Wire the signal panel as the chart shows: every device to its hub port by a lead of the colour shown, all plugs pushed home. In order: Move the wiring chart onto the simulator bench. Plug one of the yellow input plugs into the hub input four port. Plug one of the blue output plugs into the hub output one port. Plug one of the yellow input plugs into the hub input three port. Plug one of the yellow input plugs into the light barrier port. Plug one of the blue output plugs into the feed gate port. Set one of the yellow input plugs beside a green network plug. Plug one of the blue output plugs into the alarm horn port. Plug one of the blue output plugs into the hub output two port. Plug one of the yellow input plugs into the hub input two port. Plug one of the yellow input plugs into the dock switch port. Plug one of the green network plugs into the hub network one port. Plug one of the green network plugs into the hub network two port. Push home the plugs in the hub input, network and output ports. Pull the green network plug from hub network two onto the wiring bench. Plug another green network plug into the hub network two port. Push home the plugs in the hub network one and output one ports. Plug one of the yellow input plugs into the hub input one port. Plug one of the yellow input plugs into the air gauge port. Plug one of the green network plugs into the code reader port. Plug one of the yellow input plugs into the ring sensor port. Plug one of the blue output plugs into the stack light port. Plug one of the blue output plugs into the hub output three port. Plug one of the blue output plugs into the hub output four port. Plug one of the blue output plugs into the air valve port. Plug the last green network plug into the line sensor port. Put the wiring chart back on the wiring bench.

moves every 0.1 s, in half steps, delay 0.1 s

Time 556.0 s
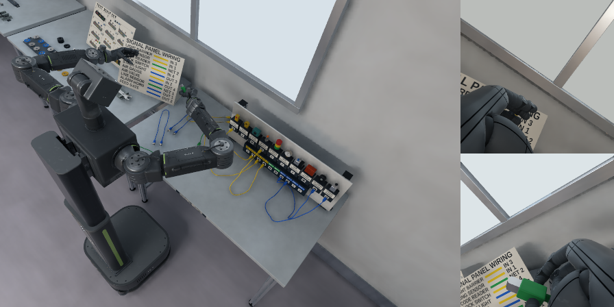C552 R472751535423526559564518575004t514525591i516547593m506538553r492536547l482535543e518729423 L404750587596526487487500401081t513510603i518411604m503410605r489410602l476412586e304731520

R485430481508490512500
R491454487
hold
hold
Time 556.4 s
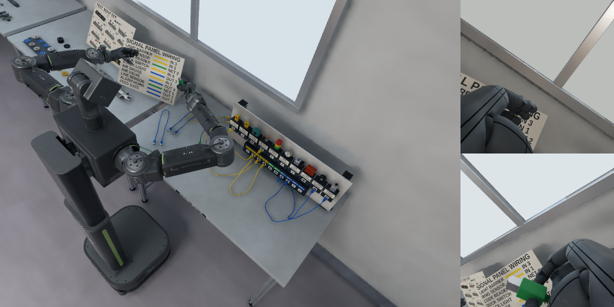C552 R469740533419519556559519579004t515525591i516547593m506538553r492536547l482535543e518722421 L404750587596526487487500401081t513510603i518411604m503410605r489410602l476412586e304731520

R499494496501498501500
hold
R499498496
hold
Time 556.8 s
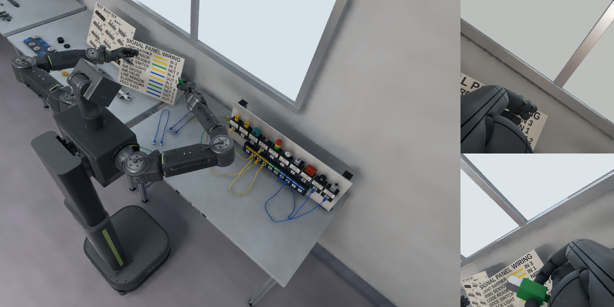C552 R469739533419519555558519579004t515525591i516547593m506538553r492536547l482535543e518721420 L404750587596526487487500401081t513510603i518411604m503410605r489410602l476412586e304731520

hold
hold
hold
hold
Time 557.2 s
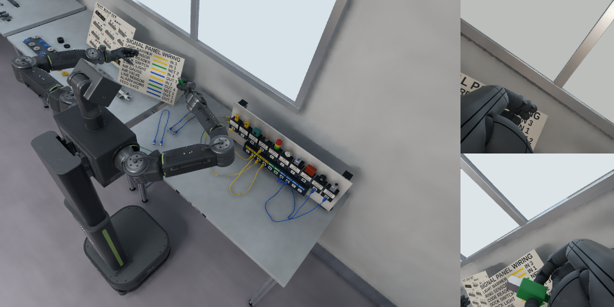C552 R469739532419518555558519579004t515525591i516547593m506538553r492536547l482535543e518721420 L404750587596526487487500401081t513510603i518411604m503410605r489410602l476412586e304731520

hold
hold
hold
hold
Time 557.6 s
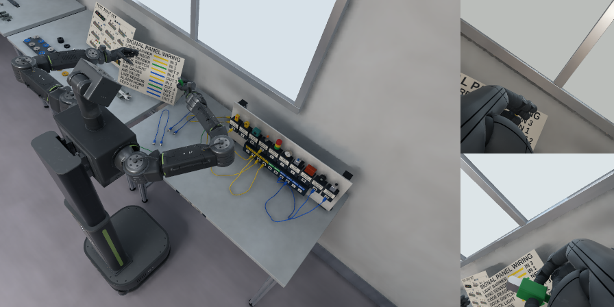C552 R469739532419518555558519579004t515525591i516547593m506538553r492536547l482535543e518721420 L404750587596526487487500401081t513510603i518411604m503410605r489410602l476412586e304731520

Rt503513494i502486490
hold
hold
hold
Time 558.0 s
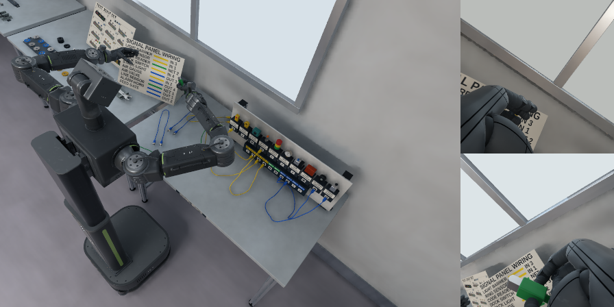C552 R469739532419518555558519579004t515525591i516546593m506538553r492536547l482535543e518721420 L404750587596526487487500401081t513510603i518411604m503410605r489410602l476412586e304731520

hold
hold
hold
hold
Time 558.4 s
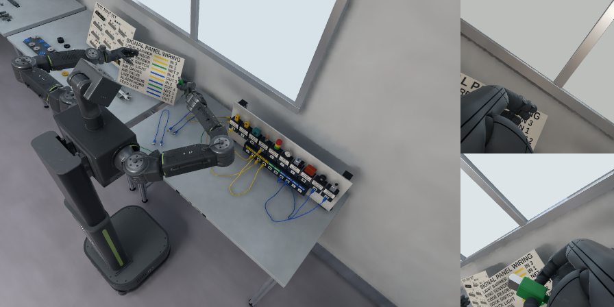C552 R469739532419518555558519579004t516525591i516546593m506538553r492536547l482535543e518721420 L404750587596526487487500401081t513510603i518411604m503410605r489410602l476412586e304731520

hold
hold
hold
hold
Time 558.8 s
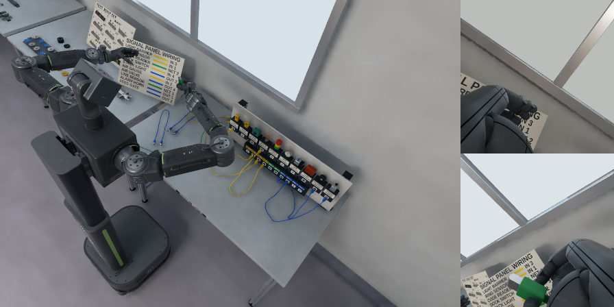C552 R469739532419518555558519579004t516525591i516546593m506538553r492536547l482535543e518721420 L404750587596526487487500401081t513510603i518411604m503410605r489410602l476412586e304731520

hold
hold
hold
hold
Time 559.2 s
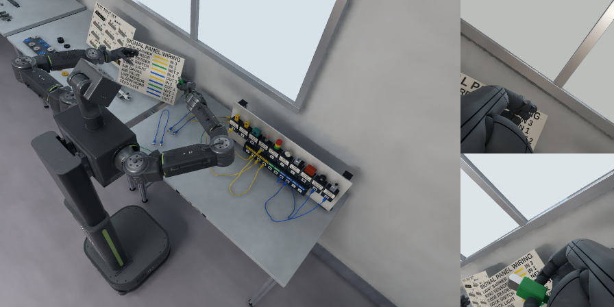C552 R469739532419518555558519579004t516525591i516546593m506538553r492536547l482535543e518721420 L404750587596526487487500401081t513510603i518411604m503410605r489410602l476412586e304731520

hold
hold
hold
hold
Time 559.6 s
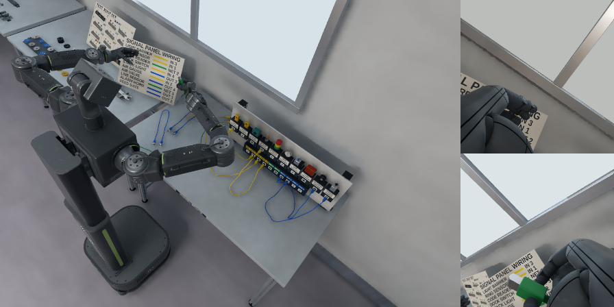C552 R469739532419518555558519579004t516525591i516546593m506538553r492536547l482535543e518721420 L404750587596526487487500401081t513510603i518411604m503410605r489410602l476412586e304731520

hold
hold
hold
hold
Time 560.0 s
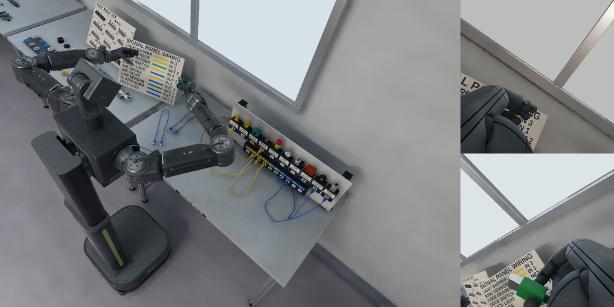C552 R469739532419518555558519579004t516525591i516546593m506538553r492536547l482535543e518721420 L404750587596526487487500401081t513510603i518411604m503410605r489410602l476412586e304731520

hold
hold
hold
hold
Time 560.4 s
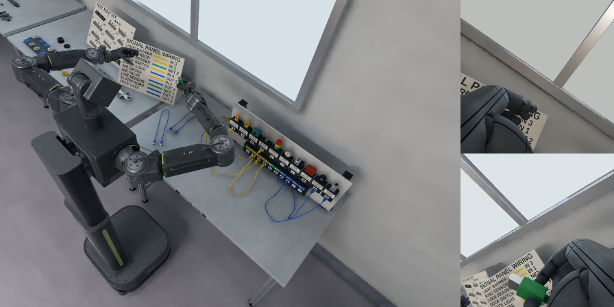C552 R469739532419518555558519579004t516525591i516546593m506538553r492536547l482535543e518721420 L404750587596526487487500401081t513510603i518411604m503410605r489410602l476412586e304731520

hold
hold
hold
hold
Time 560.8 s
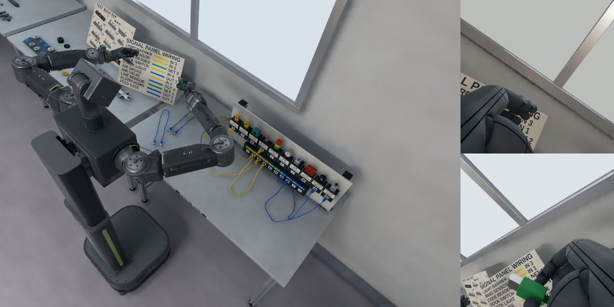C552 R469739532419518555558519579004t516525591i516546593m506538553r492536547l482535543e518721420 L404750587596526487487500401081t513510603i518411604m503410605r489410602l476412586e304731520

hold
hold
hold
hold
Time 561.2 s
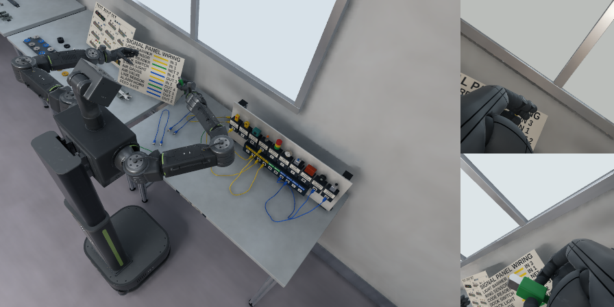C552 R469739532419518555558519579004t516525591i516546593m506538553r492536547l482535543e518721420 L404750587596526487487500401081t513510603i518411604m503410605r489410602l476412586e304731520

hold
hold
hold
hold
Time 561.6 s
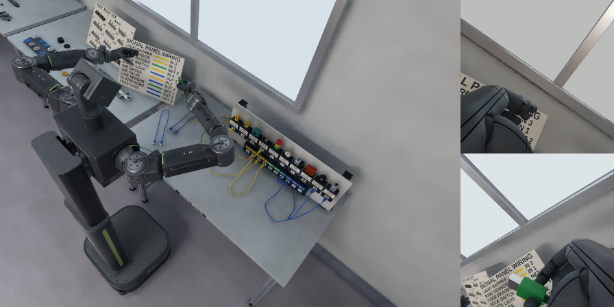C552 R469739532419518555558519579004t516525591i516546593m506538553r492536547l482535543e518721420 L404750587596526487487500401081t513510603i518411604m503410605r489410602l476412586e304731520

hold
hold
hold
hold
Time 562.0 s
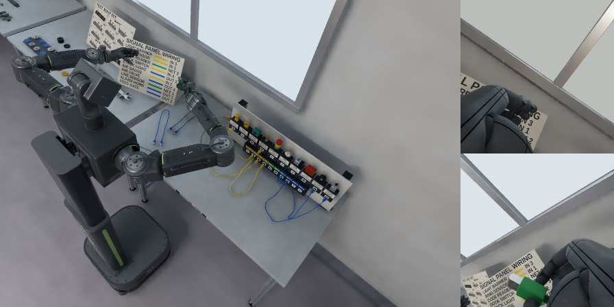C552 R469739532419518555558519579004t516525591i516546593m506538553r492536547l482535543e518721420 L404750587596526487487500401081t513510603i518411604m503410605r489410602l476412586e304731520

hold
hold
hold
hold
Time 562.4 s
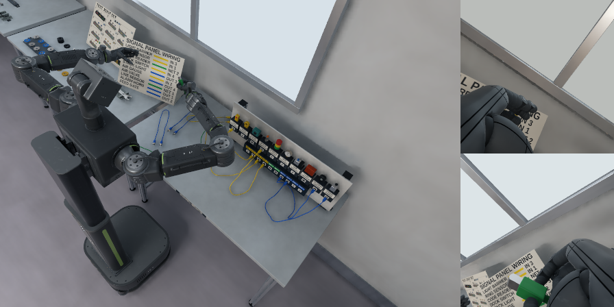C552 R469739532419518555558519579004t516525591i516546593m506538553r492536547l482535543e518721420 L404750587596526487487500401081t513510603i518411604m503410605r489410602l476412586e304731520

hold
hold
hold
hold
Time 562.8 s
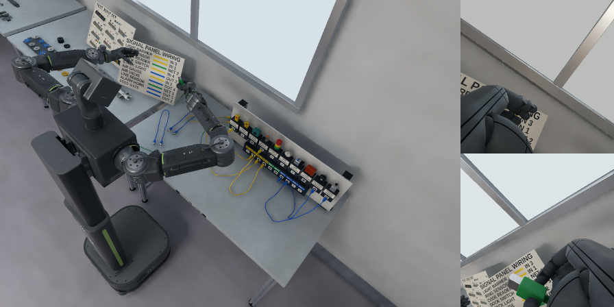C552 R469739532419518555558519579004t516525591i516546593m506538553r492536547l482535543e518721420 L404750587596526487487500401081t513510603i518411604m503410605r489410602l476412586e304731520

hold
hold
hold
hold
